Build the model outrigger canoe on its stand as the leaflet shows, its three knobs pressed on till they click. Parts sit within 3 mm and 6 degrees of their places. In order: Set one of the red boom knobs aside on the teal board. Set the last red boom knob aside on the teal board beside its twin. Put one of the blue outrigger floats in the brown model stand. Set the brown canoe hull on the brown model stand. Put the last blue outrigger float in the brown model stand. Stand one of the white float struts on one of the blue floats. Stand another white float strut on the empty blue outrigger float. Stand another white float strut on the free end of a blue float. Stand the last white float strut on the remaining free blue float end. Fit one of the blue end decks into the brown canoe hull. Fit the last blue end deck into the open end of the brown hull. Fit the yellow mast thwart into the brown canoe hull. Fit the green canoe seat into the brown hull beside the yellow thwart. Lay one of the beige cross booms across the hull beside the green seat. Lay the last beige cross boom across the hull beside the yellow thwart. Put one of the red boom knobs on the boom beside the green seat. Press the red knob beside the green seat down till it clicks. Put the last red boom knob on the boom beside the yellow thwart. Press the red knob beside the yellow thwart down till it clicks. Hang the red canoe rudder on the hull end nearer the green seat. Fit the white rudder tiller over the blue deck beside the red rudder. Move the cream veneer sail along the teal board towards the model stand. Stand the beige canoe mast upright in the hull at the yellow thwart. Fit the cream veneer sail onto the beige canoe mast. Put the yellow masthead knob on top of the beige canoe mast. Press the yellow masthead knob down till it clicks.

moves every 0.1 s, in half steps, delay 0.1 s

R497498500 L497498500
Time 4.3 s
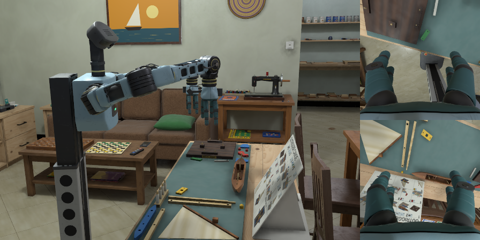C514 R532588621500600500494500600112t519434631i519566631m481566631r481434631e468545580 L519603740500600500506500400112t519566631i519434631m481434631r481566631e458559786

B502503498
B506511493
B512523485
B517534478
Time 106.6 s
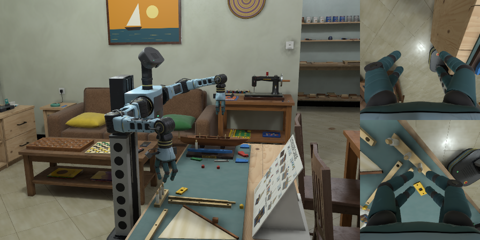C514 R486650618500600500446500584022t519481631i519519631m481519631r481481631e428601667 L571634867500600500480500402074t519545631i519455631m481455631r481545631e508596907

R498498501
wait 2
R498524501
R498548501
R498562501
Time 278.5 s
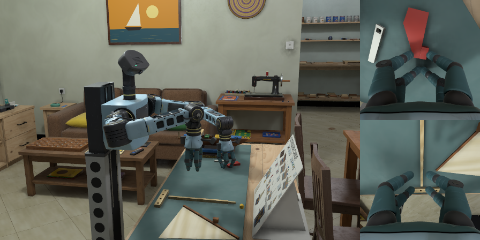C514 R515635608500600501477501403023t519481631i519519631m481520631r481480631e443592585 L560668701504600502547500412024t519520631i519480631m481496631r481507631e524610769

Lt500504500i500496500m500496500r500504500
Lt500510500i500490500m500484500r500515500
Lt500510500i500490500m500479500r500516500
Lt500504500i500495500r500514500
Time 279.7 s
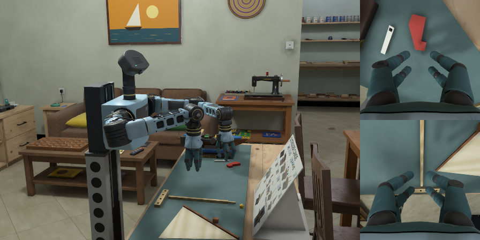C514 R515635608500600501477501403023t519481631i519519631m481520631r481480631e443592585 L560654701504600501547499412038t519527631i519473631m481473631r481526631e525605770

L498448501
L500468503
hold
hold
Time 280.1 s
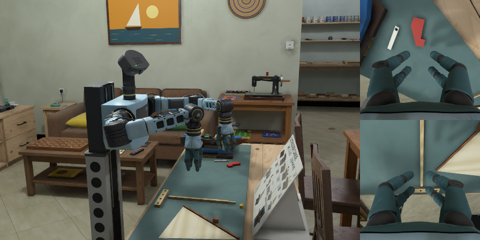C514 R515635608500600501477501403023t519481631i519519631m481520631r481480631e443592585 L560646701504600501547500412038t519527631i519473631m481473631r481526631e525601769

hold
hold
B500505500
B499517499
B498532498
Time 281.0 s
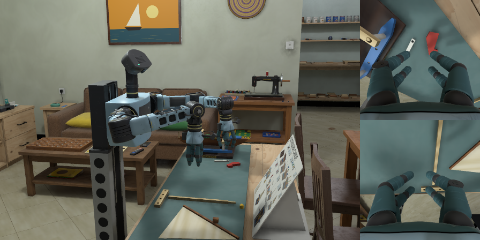C514 R517634625500600500476500403023t519481631i519519631m481520631r481480631e445592601 L562646718504600501547499412038t519527631i519473631m481473631r481526631e528600785

hold
hold
hold
hold
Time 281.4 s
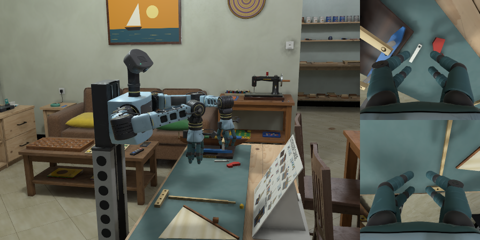C514 R518635629500600500476500403023t519481631i519519631m481520631r481480631e446593606 L563646721504600502546500411038t519527631i519473631m481473631r481526631e529600789

hold
hold
hold
hold
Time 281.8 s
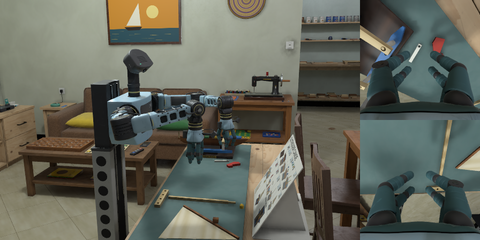C514 R518634629500600500476500403023t519481631i519519631m481520631r481480631e446592606 L563646722504600501547499412038t519527631i519473631m481473631r481526631e528600790

hold
hold
R494498502t500499500i500501500m500501500r500499500 L498498501500502500500t500501500i500499500m500499500r500501500
R471498496t500498500i500502500 L497490497502512499500
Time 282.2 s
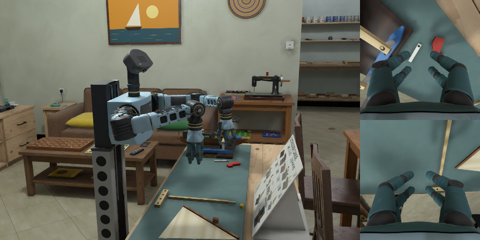C514 R518635629500600500476500403023t519481631i519519631m481520631r481480631e446592606 L563646721504600502547500411038t519527631i519473631m481473631r481526631e528600790

R440498487 L495482491503526495500
R404496477500498500500i500501500m500501500r500499500 L495484484508548491500
R378496470 L492492481511566488500
R370496469500496500500 L494502479516578487500
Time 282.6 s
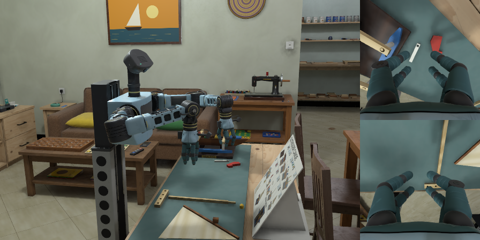C514 R510635627500600500476500403026t519479631i519521631m481520631r481480631e438595605 L563644720506600503535500406039t519528631i519472631m481473631r481527631e528599788

R379498472 L495506481517584489500
R397498478 L495506481520586489500
R416498483500498503500 L495506484522586490500
R439498488 L495508484524586491500
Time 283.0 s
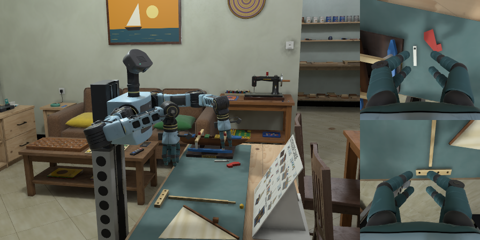C514 R491634622502600500478501403026t519479631i519521631m481521631r481479631e418601607 L562644716515599507490509401039t519528631i519472631m481472631r481527631e528598784

R460498492 L496506485526586491500
R476498496 L496506485529584494500
L494506487532584495500
L494506487533582496500
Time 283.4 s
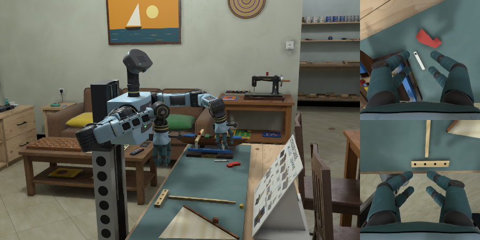C514 R483634620501600500478500402026t519479631i519521631m481521631r481479631e411604609 L562646713525596512446524419039t519528631i519472631m481472631r481527631e528596781

L494506487533582496500
L496504485536582497500
L494506487537580498500
L494506487541580500500
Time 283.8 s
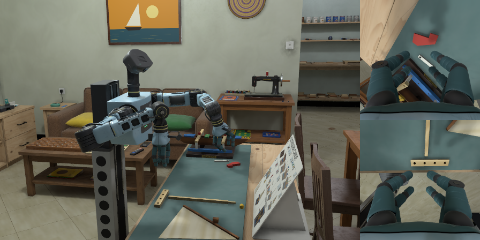C514 R482634620500600500478500402026t519479631i519521631m481521631r481479631e410604609 L561647711534593517417538458039t519528631i519472631m481472631r481527631e527594777

L494506487542578502500
L496506485545576502500
L496506485547576503500
L496506485548574505500
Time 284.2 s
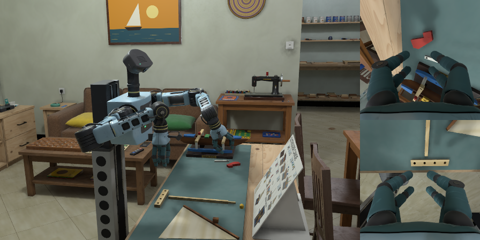C514 R482634620500600500478500402026t519479631i519521631m481521631r481479631e410604609 L561648708543588521410542508039t519528631i519472631m481472631r481527631e526592772

L496506485549574504500
L495506484551572505500
L495508484552570507500
L495508484549564507500
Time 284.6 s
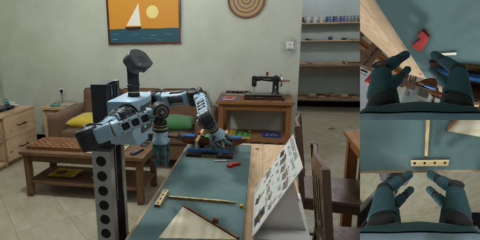C514 R482634620500600500478500402026t519479631i519521631m481521631r481479631e411604609 L561649706551582525423531555039t519528631i519472631m481472631r481527631e524590767

L496510485546558506500
L498510488541548506500
L499512493532538505500
L503514497523524502500
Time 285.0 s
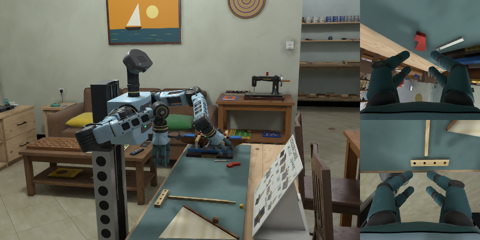C514 R482634620500600500478500402026t519479631i519521631m481521631r481479631e411604609 L560651703558576528446510584039t519528631i519472631m481472631r481527631e522589761

L504514502513514503500
L503512503
hold
hold
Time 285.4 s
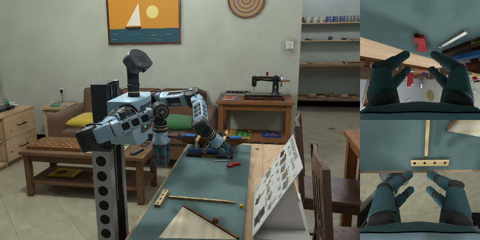C514 R482634620500600500478500402026t519479631i519521631m481521631r481479631e411604609 L561653702560574530456500590039t519528631i519472631m481472631r481527631e521590760

hold
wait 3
L509520505
L519542508
L524558511
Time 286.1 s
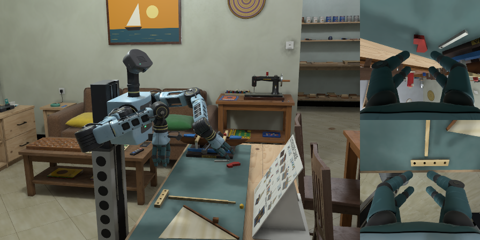C514 R482634620500600500478500402026t519479631i519521631m481521631r481479631e411604609 L561654702560574530456500590039t519528631i519472631m481472631r481527631e521591759

L523558512
L519544510499500498500
L512530508
L507516505
